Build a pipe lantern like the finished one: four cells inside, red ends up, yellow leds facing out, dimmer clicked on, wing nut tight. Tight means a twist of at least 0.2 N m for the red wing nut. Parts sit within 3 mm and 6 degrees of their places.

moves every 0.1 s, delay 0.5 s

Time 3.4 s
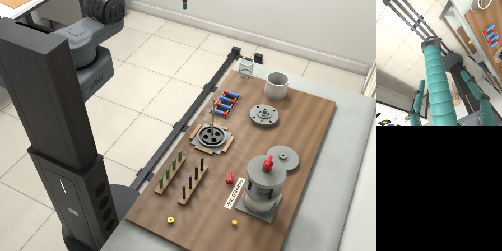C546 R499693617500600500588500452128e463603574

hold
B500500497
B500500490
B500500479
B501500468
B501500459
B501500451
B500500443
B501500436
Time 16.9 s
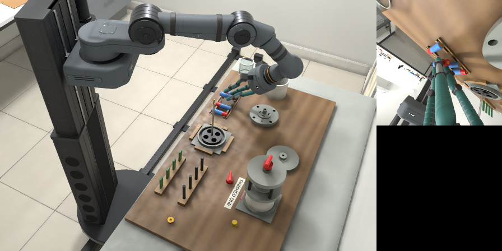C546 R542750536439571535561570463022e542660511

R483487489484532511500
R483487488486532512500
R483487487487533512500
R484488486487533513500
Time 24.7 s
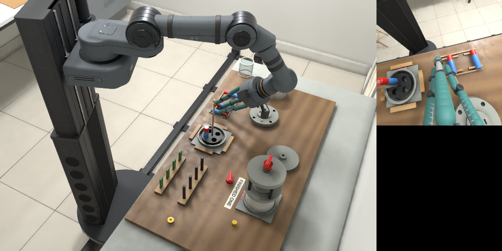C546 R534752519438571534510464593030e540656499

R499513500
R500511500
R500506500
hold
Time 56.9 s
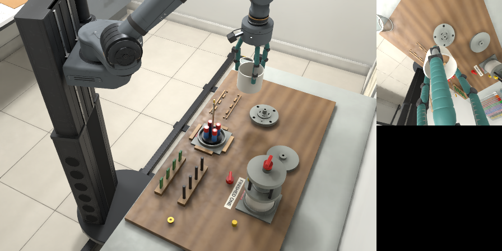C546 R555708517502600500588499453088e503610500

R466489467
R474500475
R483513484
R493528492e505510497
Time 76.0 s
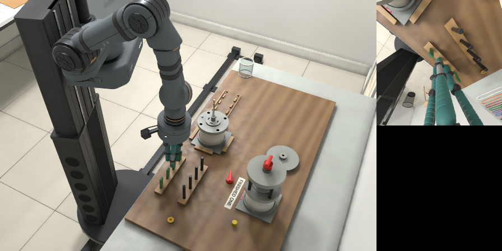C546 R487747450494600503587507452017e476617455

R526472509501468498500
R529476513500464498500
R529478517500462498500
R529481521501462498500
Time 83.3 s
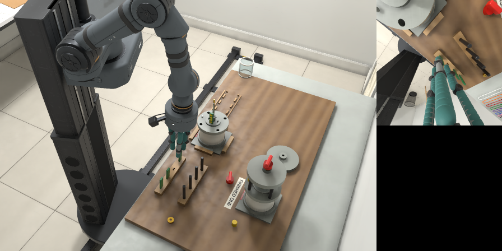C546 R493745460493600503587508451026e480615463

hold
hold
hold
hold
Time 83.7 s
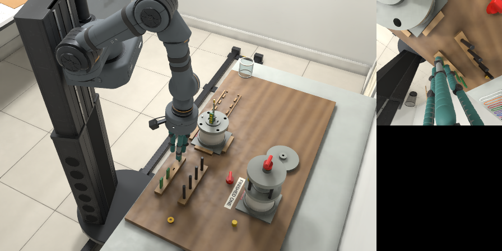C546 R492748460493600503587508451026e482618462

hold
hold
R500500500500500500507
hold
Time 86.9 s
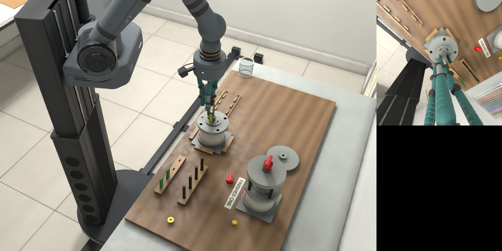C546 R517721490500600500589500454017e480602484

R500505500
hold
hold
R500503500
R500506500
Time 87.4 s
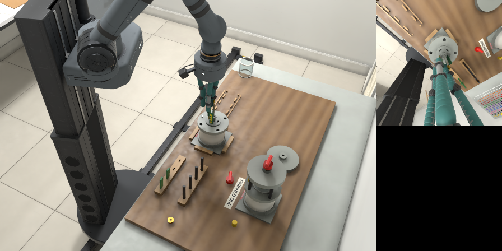C546 R518723490500600500589500454017e481603484

R500506500
R500505500500500500510
R500503500500500500504
hold
hold
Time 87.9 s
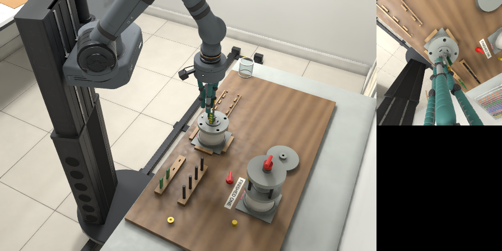C546 R518724490500600500589500454017e482604485

hold
hold
hold
hold
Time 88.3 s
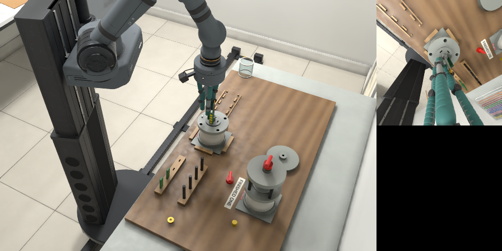C546 R517726490499600500589501454021e484605485

hold
hold
hold
hold
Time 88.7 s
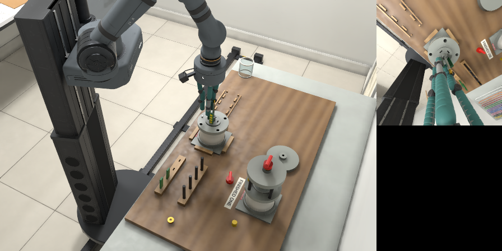C546 R518726490499600500589500454021e484605485

hold
hold
hold
hold
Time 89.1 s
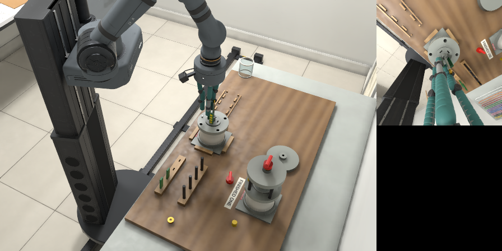C546 R518726490499600500589500454021e484605485

hold
R500490500
R499481499
R492481496
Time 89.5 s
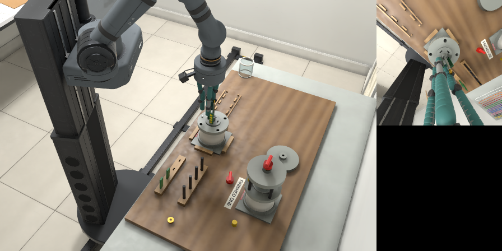C546 R518726490499600500589500454021e484605485

R484487491
R474495481
R466501473501500501505
R462506467
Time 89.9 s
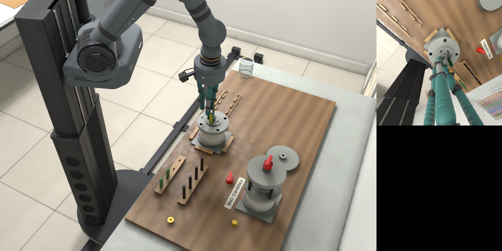C546 R518725490499600500589500454021e483604485

R464509463501501501500
R468512461500501502500
R471514459500501502500
R474515458
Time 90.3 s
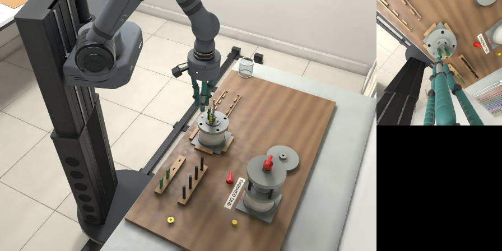C546 R511719485500600500589500454021e474599482

R478516456500500501500e494513471
R482519456500501502500e497516470
R486521459e502518470
R493523470e510515475
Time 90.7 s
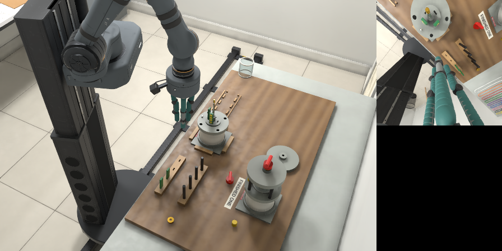C546 R495723469498600501588502453026e466598472

R497523483
R500521494
R501516499
R501509500
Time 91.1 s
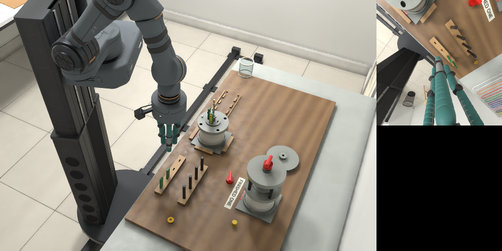C546 R484730450496600503588505452026e463604459

hold
hold
hold
hold
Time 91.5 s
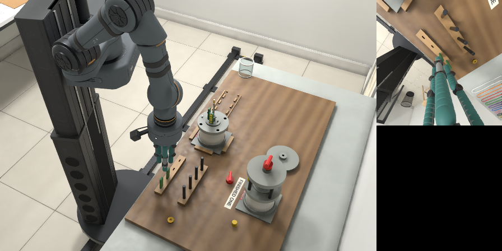C546 R482740441496600503587505452026e468611450

R500505499501500502500
R501510499502500503500
R501512499
R500510500
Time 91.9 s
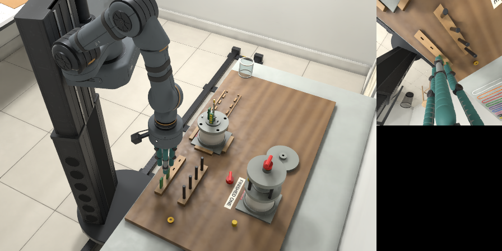C546 R482742441496600502587505452026e469613450

R499506501
hold
hold
R500500499500499500488
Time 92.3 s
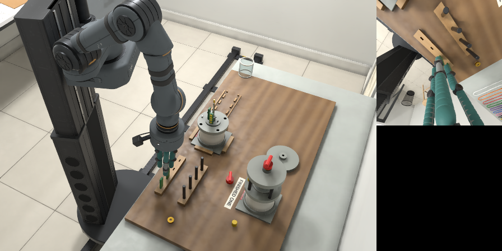C546 R482745441493600504587508452026e472615448

hold
R500499500
hold
hold
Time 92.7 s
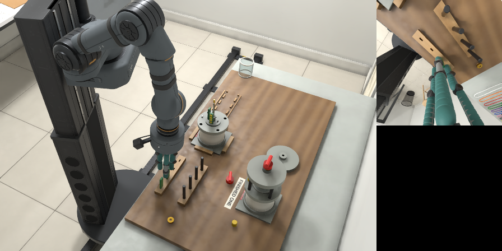C546 R482748441493600504587508452026e473618447

hold
hold
R500500500500500500506
hold
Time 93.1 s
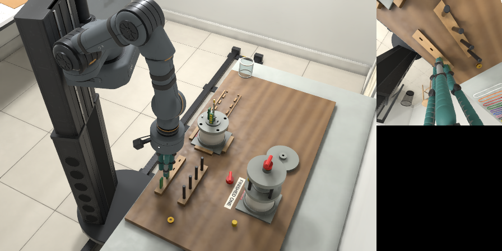C546 R482747441493600504588508452017e473617447

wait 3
R501490500
R502480500500501500500
R503472505499504500500
R506468512499508501500
R510467522499516501500
R514469530498525500500
R517471536498532500500
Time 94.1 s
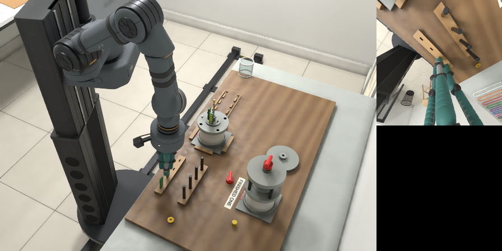C546 R483744441493600504588508452017e472616448

R518473539499534500500
R521475540499535499500
R523477540499535499500
R525478540499535499500e498493522
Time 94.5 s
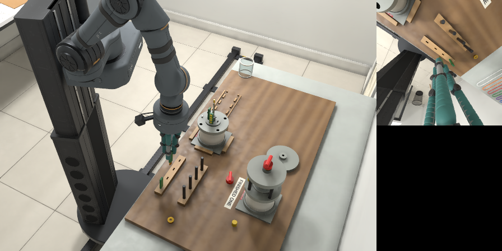C546 R486730448494600502577506436017e468605456

R527480539499535499500
R527481538499535499500
R530483537499534498500
R533486536500530498500
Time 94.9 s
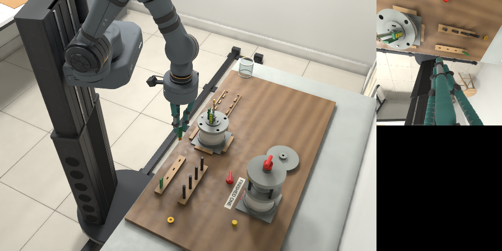C546 R495718465497600502535503406017e465597469

R534489534500524499500
R533495528500514499500
R531503521500505499500
R523514509
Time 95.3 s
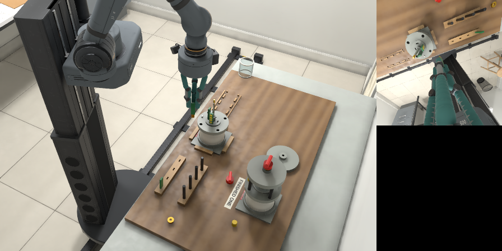C546 R507709482499600501483500402017e466594478

R514522498
R504525490
R497524487
R496520490
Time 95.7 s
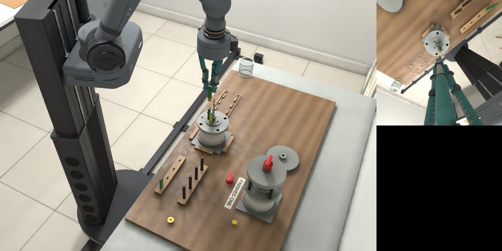C546 R522706495500600500455500411017e475595485

R498516496
R500509499
hold
hold
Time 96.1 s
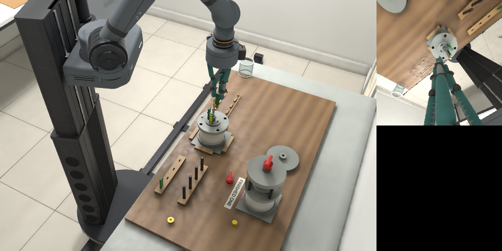C546 R527715494500600500454500411017e485600487

hold
hold
hold
hold
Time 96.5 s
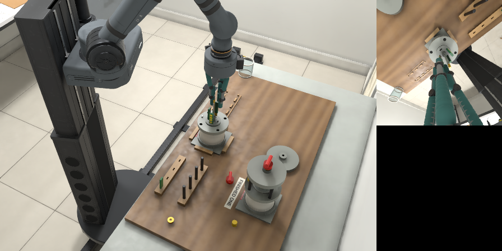C546 R526721492500600500455501411017e487603486

R499501500501502500500
R499501499501503501500
R500503499
R501505500
R500505500
R500504500
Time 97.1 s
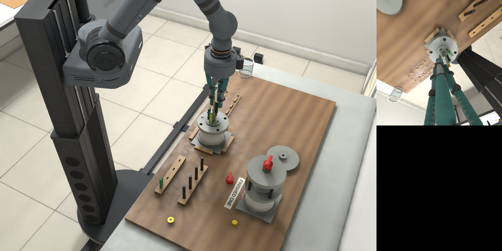C546 R526721492500600500455501411017e487603486

R500503500
R500501500
hold
hold
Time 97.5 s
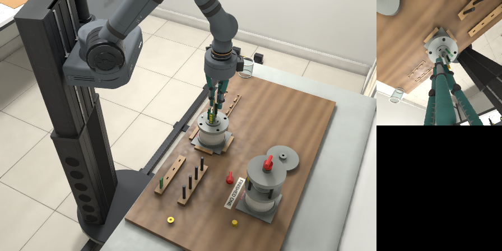C546 R526722492499600501452501412017e488604486

R500503500
R500506500
R500506500
R500505500500500500510e498506499
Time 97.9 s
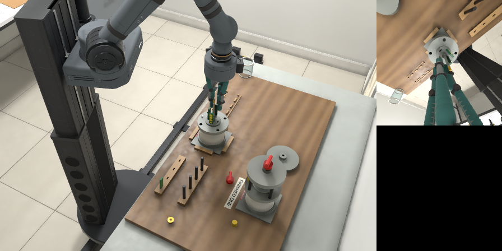C546 R526724492500600501452501412017e489604486

R500503500500500499504e499504500
R499501500
hold
hold
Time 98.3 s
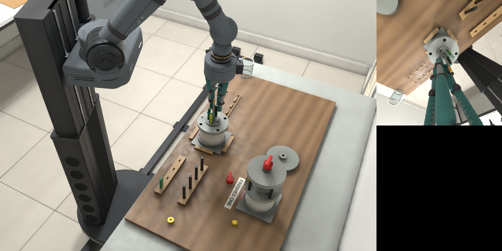C546 R526725492500600501452501412017e490605486

hold
hold
R500489500
R500476499500499501500
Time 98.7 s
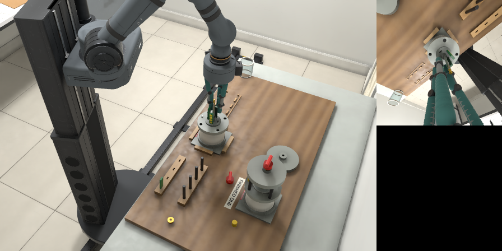C546 R526726492500600501452501412021e490606486

R496466495500496501500
R491460489500491500505
R483464479500483500500
R475474469500476501500
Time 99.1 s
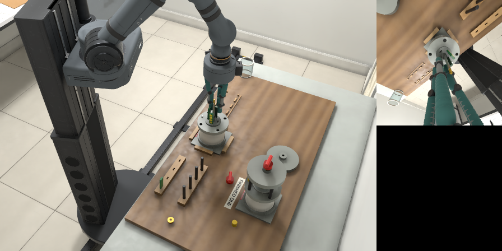C546 R526726492500600501452501412021e490606486

R470487462501473502500
R468498459501471502500
R468506459500471501500
R468511460500471501500
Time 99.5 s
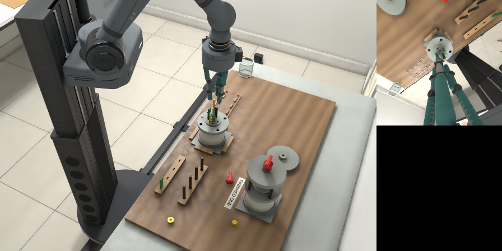C546 R523710489501600501462501408025e481598484

R469515461500470501500
R470519462501470501500
R471522463501471501500
R471525464500471500500
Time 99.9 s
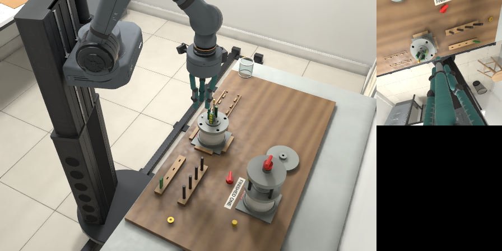C546 R510706472499600502503502400026e467594476

R472527465500471500500
R473528466501471500500e497517473
R476531468501475500500e498521472
R478532472500480500500
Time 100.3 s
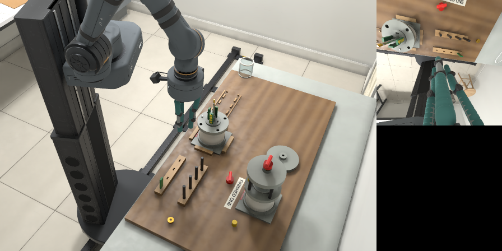C546 R496713455497600503546504411026e462595467

R484530480499488500500
R491528489499494500500e513517481
R497523495e513515487
R501517499
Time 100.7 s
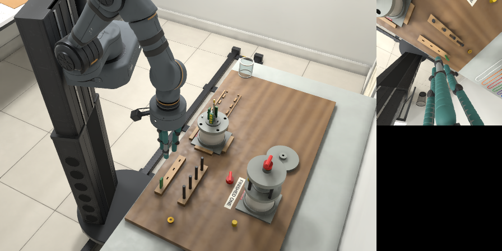C546 R483726440496600503579505439026e460601456

R500509500
hold
hold
hold
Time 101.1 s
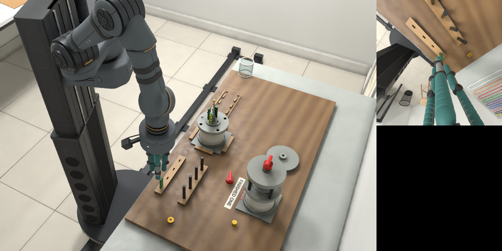C546 R477739432495600503588505452026e463610445

hold
R500505500
R500511500501501501500
R501512500
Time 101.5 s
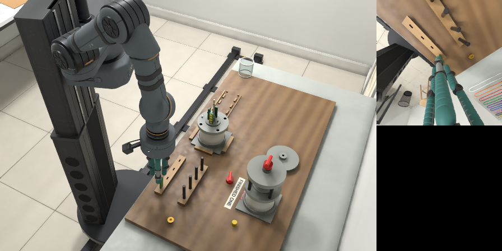C546 R477742432495600502588505452026e465613443

R501510499
R500505499
hold
hold
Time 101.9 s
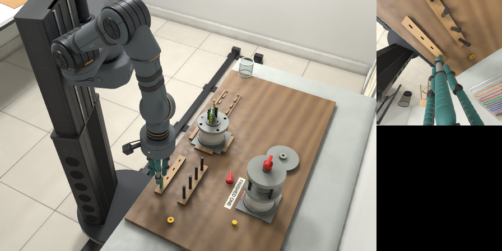C546 R477744432495600502588505452026e465614443

R500500500500500500488
hold
hold
hold
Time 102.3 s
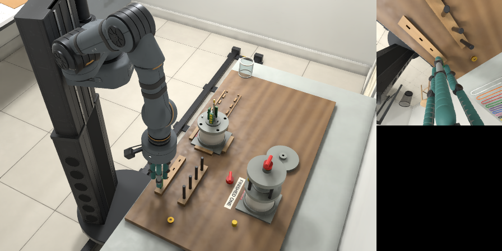C546 R477747432495600503587506452026e468618441

hold
hold
R500490500500500500507
R501479501
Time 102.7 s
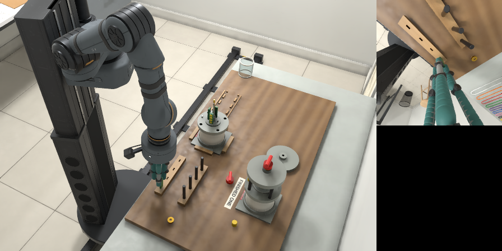C546 R477747432495600503587506452018e468617441

R505472503500505500500
R511470505500512501500
R518474508499521501500
R522479511498530501500
R523483513498534500500
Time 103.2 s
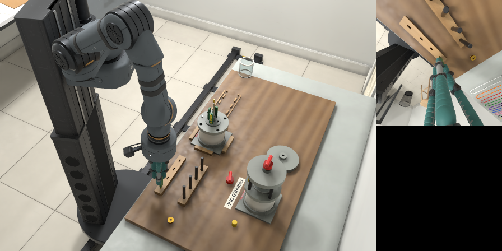C546 R477744432495600503587506452017e467616442

R522487514499535500500
R520489514499535500500
R520489514499535500500
R521490516499536500500
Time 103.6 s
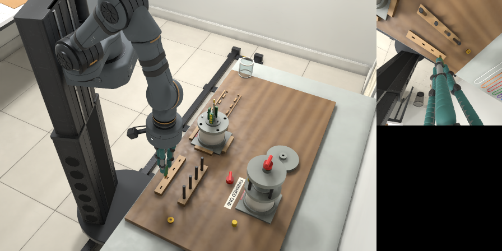C546 R483732435495600503573506432017e465607448

R521491516498536500500
R520492517498535500500e506498513
R520492517499535500500
R519492518499536500500
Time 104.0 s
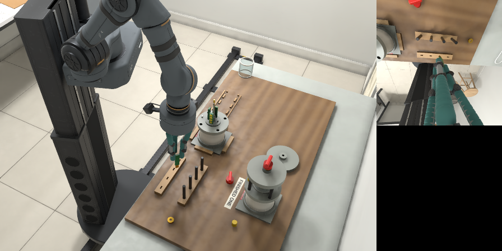C546 R492726441496600503528504404017e468603454

R519493519499536500500
R519494520499536500500
R519494520499536499500
R518494520499536499500
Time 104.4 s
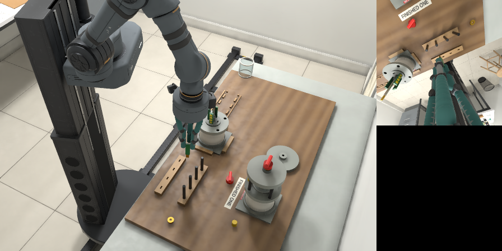C546 R502722448497600502474501403017e471601460

R517495521499535499500
R516495521500535500500
R516495522500536500500
R516496523499536499500
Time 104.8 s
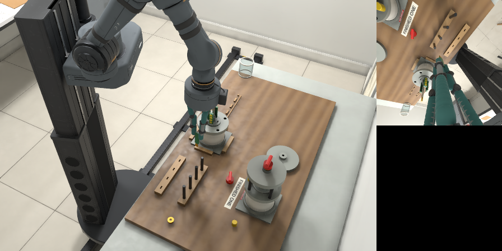C546 R510719456498600502427499432017e476600465

R515497524499535499500
R515499525500533500500e508502513
R515500526500530500500
R512504524500521499500
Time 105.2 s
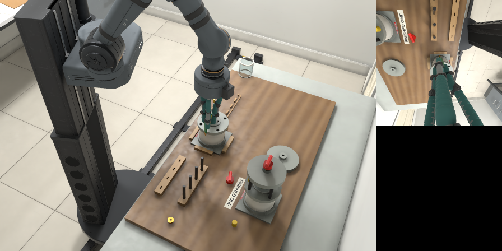C546 R518717466499600501402499479017e480599471

R509508521500512499500
R505512513
R502513504500502500500
R500509499
